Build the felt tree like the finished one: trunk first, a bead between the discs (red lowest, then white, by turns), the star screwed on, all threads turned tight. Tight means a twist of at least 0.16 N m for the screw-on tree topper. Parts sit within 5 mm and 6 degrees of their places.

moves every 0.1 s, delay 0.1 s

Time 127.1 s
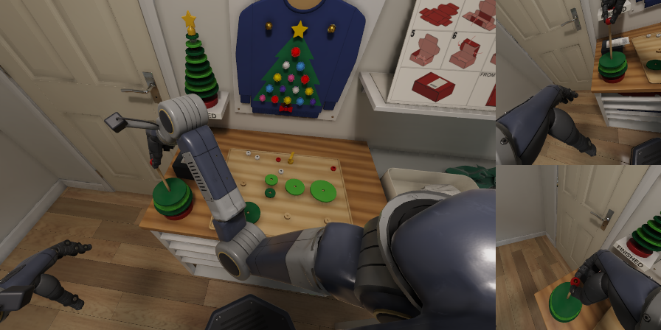C550 R438600338465592482454500589007t515532624i516563625m507545564r490542558l478541552e498612284 L410621274524597509537500407096t515512623i521394624m504394625r487393622l472396602e417612178 E478550

hold
R502500500t502507498r500501499
hold
hold
hold
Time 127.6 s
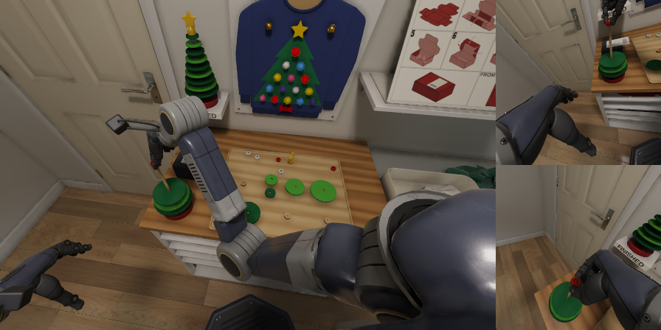C550 R438601338465592482454500589007t516532624i516563625m507545564r490542557l478541552e499613284 L410621274524597509537500407096t515512623i521394624m504394625r487393622l472396602e417612178 E478550

R501508499
R501518499
R502528499
R502535500
R501538500
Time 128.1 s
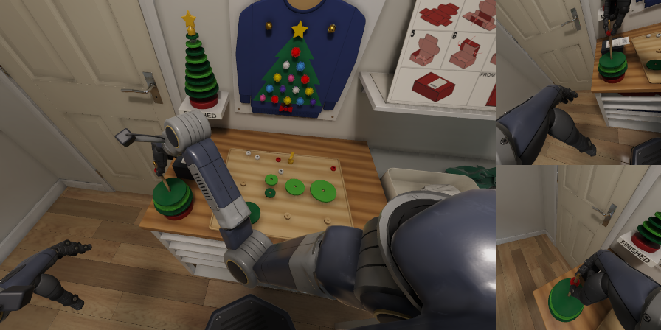C550 R438611338465592482454500589007t516532624i516563625m507545564r490542557l478541552e503617281 L410621274524597509537500407096t515512623i521394624m504394625r487393622l472396602e417612178 E478550

R501538499
R501536499
R501533499
R502524499
R502515499
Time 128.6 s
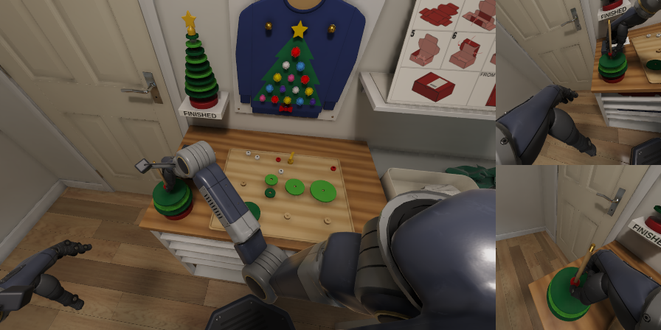C550 R438631338466592482454500589007t516531624i516563625m507545564r490542557l478541552e512624275 L410621274524597509537500407096t515512623i521394624m504394625r487393622l472396602e417612178 E478550

hold
R501501500
hold
Rt500507499
hold
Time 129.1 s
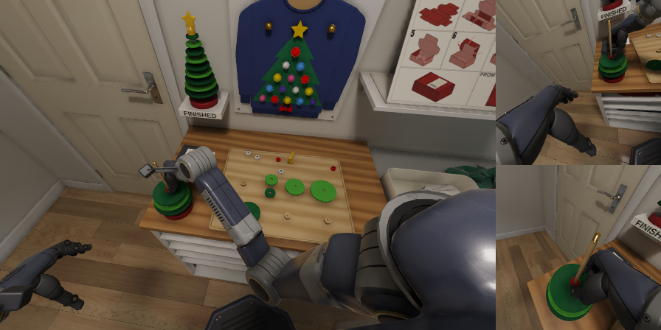C550 R438633338465592482454500589007t516531624i516563625m507545564r490542557l478541552e514625274 L410621274524597509537500407096t515512623i521394624m504394625r487393622l472396602e417612178 E478550

Rt500505499i501495499
R501499499t500502499i500498499
R501498499t500499499i500501500
R502497500t501498500i500502500
R504495501t501497500i500503500
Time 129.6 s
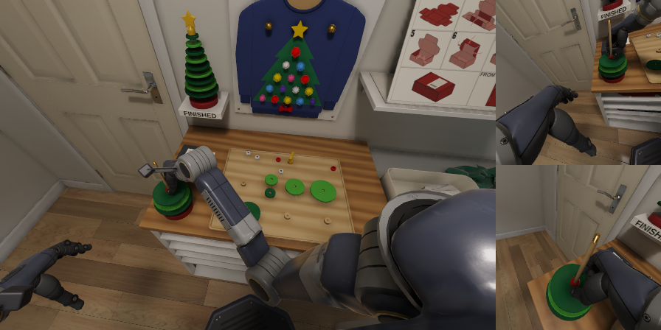C550 R438633338465592482454500589009t515530624i516564625m507545564r490542557l478541552e514625274 L410621274524597509537500407096t515512623i521394624m504394625r487393622l472396602e417612178 E478550

R514490506t500496500i500504500e498499501
R527486512t499488500i499512500m500499504r500500503l501498502e499500504
R539484515t499481500i499519500m500500506r500499504l501498503e504501507
R547485515t500475500i500524500m500500506l500499503e508502508
R551490512500499500500t500473500i500526500m499500506r500497504l500500502e511503505
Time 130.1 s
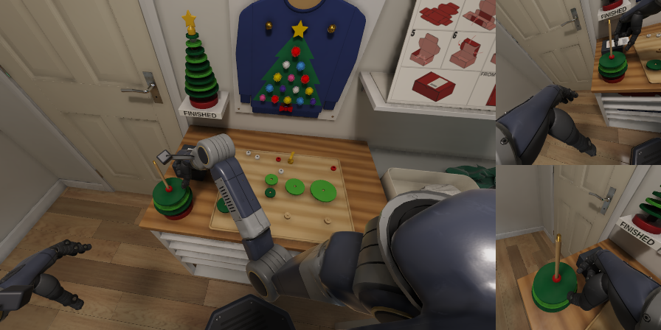C550 R451626344465592482455500589032t515515624i515580626m507544569r490542560l479539555e515625276 L410621274524597509537500407096t515512623i521394624m504394625r487393622l472396602e417612178 E478550

R553496508500498500500t500477498i501521498r500498504l500500502
R554501504
R554504503500499500500i500505499m500500501r500500502l500500502
R554505502
R554506502500498500500m500500501r500501501l501500502
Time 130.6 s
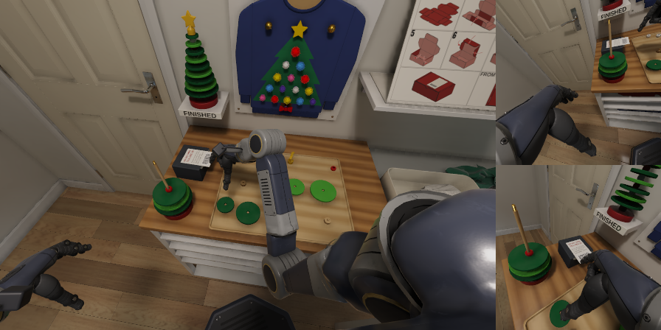C550 R480626347465592482453499588072t515488623i515606624m506544574r490539565l478539558e523628277 L410621274524597509537500407096t515512623i521394624m504394625r487393622l472396602e417612178 E478550

R553506502r500501501
R553506502
R553506502499499499500l500500501
R554505502
R554506502500498500500
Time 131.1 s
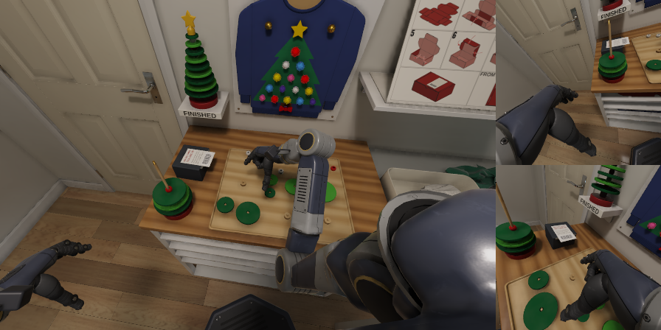C550 R512630349466592481451500587072t515488623i515606624m506544574r490540566l478539560e531630279 L410621274524597509537500407096t515512623i521394624m504394625r487393622l472396602e417612178 E478550

R553506502
R553505502500499500500e504495521
R552505502
R549505502500499499500e518495519
R546505502500498499500e534499510
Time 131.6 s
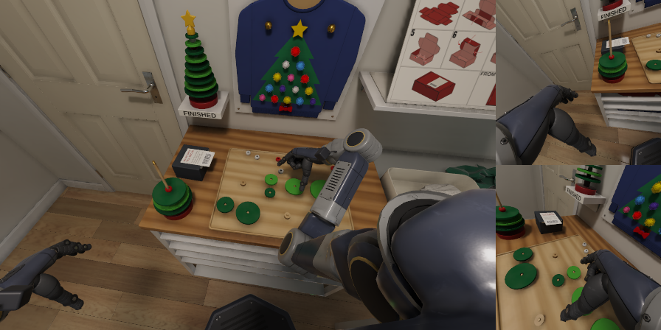C550 R538632350466592481449499586072t515488623i515606624m506544574r490540566l478539560e533628287 L410621274524597509537500407096t515512623i521394624m504394625r487393622l472396602e416612178 E478550

R546508501e539500504
R550513501500499500500e535498504
R548520501e527497504
R541529501
R530531501
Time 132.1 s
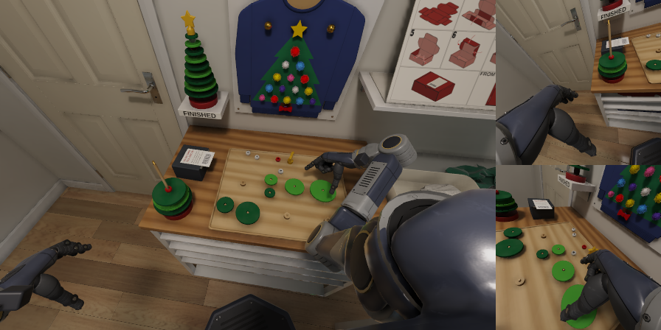C550 R564641351466592479447499585072t515488623i515606624m506544574r490540566l478539560e551627291 L409621274524597509537500407096t515512623i521394624m504394625r487393622l472396602e416612178 E478550

R518526500
R509516499
R503507499
hold
R500499499
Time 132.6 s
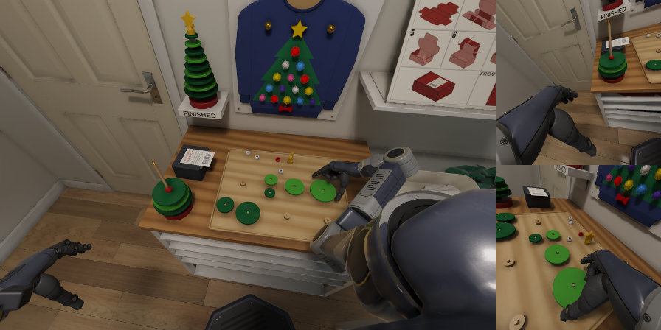C550 R571651352467592480447499585072t515488623i515606624m506544574r490540566l478539560e554627290 L409621274524597509537500407096t515512623i521394624m504394625r487393622l472396602e416612178 E478550

hold
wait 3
R499499499
hold
hold
hold
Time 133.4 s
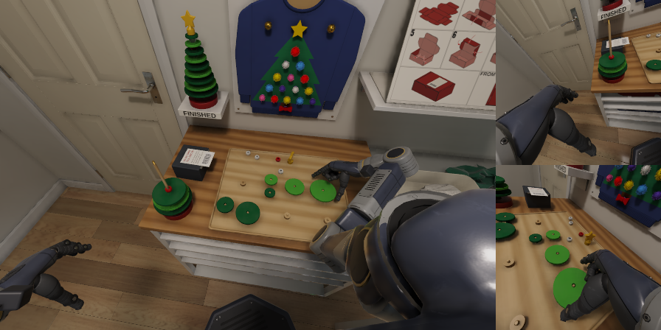C550 R571650351467592480447500585072t515488623i515606624m506544574r490540566l478539560e554627290 L409621274524597509537500407096t515512623i521394624m504394625r487393622l472396602e416612178 E478550

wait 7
R500500499
R500505499
R500511499
R500513499
R500511499
R500506499
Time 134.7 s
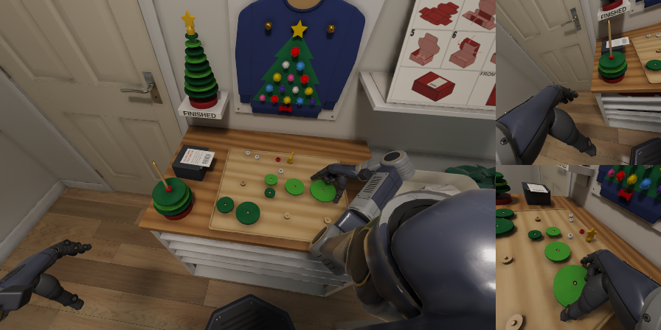C550 R571655352467592480447500585072t515488623i515606624m506544574r490540566l478539560e553627289 L409621274524597509537500407096t515512623i521394624m504394625r487393622l472396602e416612178 E478550

hold
R500500499
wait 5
Rt500511502i500496502
R500500499
Rt500510501i500495501
Rt500501500i500493500
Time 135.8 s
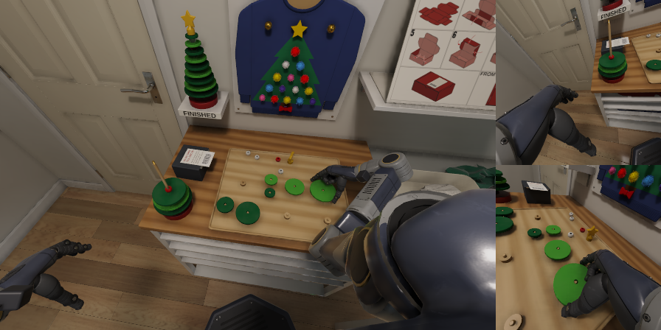C550 R571656351467592480447500585063t515495624i515602625m506544574r490540566l478539560e553627288 L409621274524597509537500407096t515512623i521394624m504394625r487393622l472396602e416612178 E478550

Rt500503501i500496501
R500499500t500508501i500492502m500500499r500500499l501500499
R500495500t500516502i500489503m500500497r500500497l501500497
R500489499t500517502i500486503
R497475499m500500497r500500497l501500497
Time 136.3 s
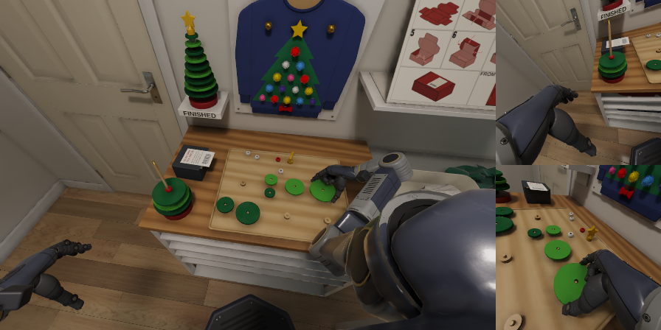C550 R570655351467592480447500585060t515496624i515599626m506544572r490540564l479539558e553627289 L409621274524597509537500407096t515512623i521394624m504394625r487393622l472396602e416612178 E478550

R492462498t500515501m500500497r500500497l501500498
R484457497t500514501m500500497l500500498
R476458497m500500497r500500497l500500498e506500497
R466465497e505503491
R459473495499501501500m501500497r500501497l500501498e495504491
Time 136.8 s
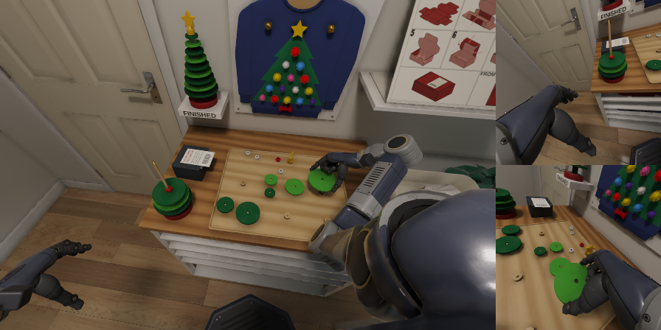C550 R564637351467592480447500585060t515497624i515600625m506544568r490540561l479539555e554627290 L410621274524597509537500407096t515512623i521394624m504394625r487393622l472396602e416612178 E478550

R454478495
R453482495500501501500m500500497r500501498l500501498
R452483495500502500500
R453483495m500501498r500501499l500501499
R453482496500501501500
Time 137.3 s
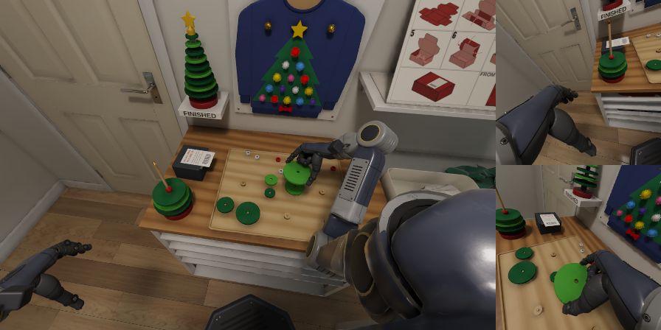C550 R539625349467592480449500586060t515497624i515600625m506544564r490541557l478541552e549629286 L410621274524597509537500407096t515512623i521394624m504394625r487393622l472396602e417612178 E478550

R453483495500501501500
R453483495m500500499r499501499l500501499
R454482495500501500500
R454482496500502501500
R453482496
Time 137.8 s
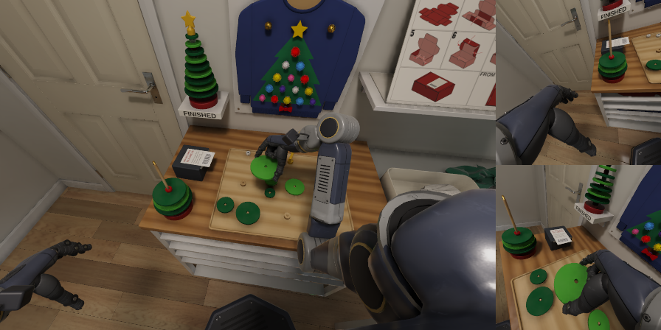C550 R510614346467592481451500587060t515497624i515600625m507545563r490542556l478542551e542628289 L410621274524597509537500407096t515512623i521394624m504394625r487393622l472396602e417612178 E478550

R453483495500501500500
R454483495
R454483495500501501500
R453482495501502501500
R453482495
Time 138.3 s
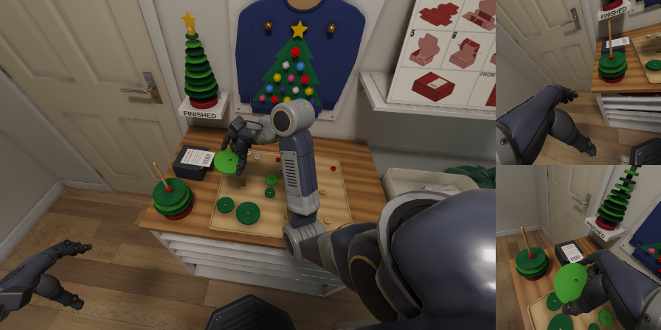C550 R483605344466592481453500588060t515497624i515600625m507545563r490542556l478542551e533623297 L410621274524597509537500407096t515512623i521394624m504394625r487393622l472396602e417612178 E478550

R454483496500501500500
R454486496
R455488495
R465491496
R477495497
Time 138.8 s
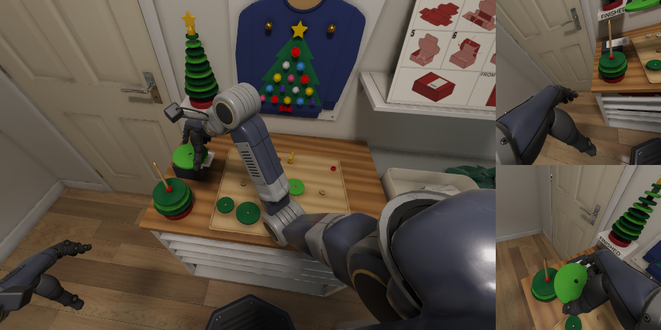C550 R459598342466592482454501589060t515497624i515600625m507545563r490542556l478542551e522616303 L410621274524597509537500407096t515512623i521394624m504394625r487393622l472396602e417612178 E478550

R489498498
hold
hold
hold
hold
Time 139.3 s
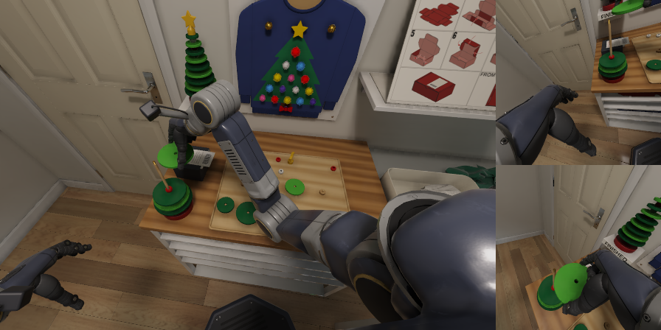C550 R453597342466592482454500589060t515497624i515600625m507545563r490542556l478542551e519614304 L410621274524597509537500407096t515512623i521394624m504394625r487393622l472396602e417612178 E478550

hold
hold
R502499500
hold
hold
R502500499
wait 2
R488499496
R474500492
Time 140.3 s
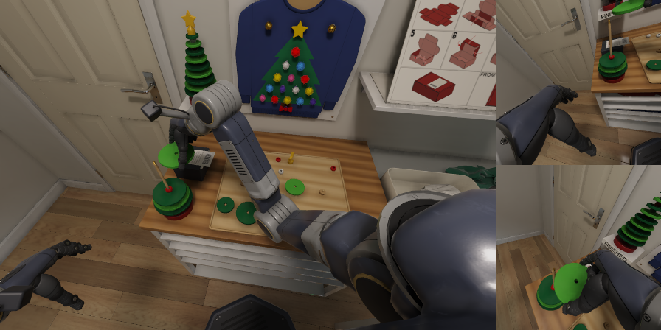C550 R452597342466592482454500589060t515497624i515600625m507545563r490542556l478542551e519614304 L410621274524597509537500407096t515512623i521394624m504394625r487393622l472396602e417612178 E478550

R468500490
R470500490
R481501493
R493504497
R499507499
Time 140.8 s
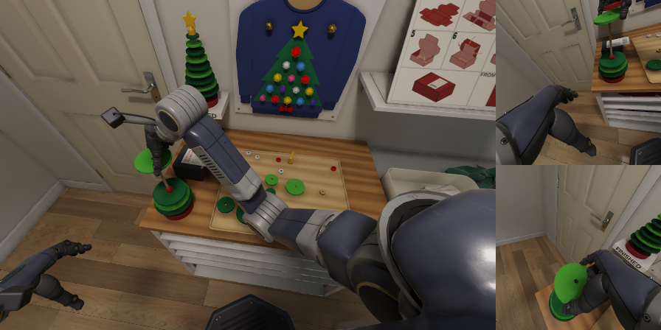C550 R438597338466592482454500589060t515497624i515600625m507545563r490542556l478542551e513611303 L410621274524597509537500407096t515512623i521394624m504394625r487393622l472396602e417612178 E478550

R501510500
R502510500
R502507500
R502504499
hold
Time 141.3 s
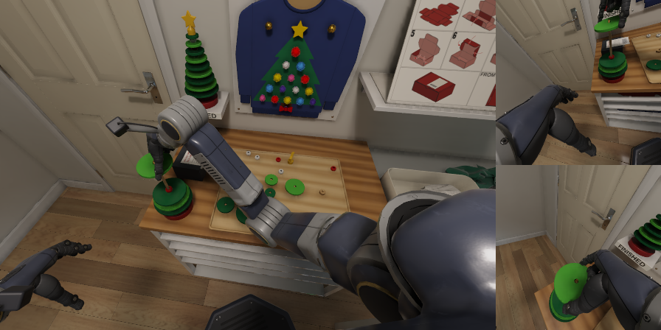C550 R438602338466592482454500589060t515497624i515600625m507545563r490542556l478542551e514614301 L410621274524597509537500407096t515512623i521394624m504394625r487393622l472396602e417612178 E478550

hold
hold
R501510499
R501523499
R501534500
R501541500
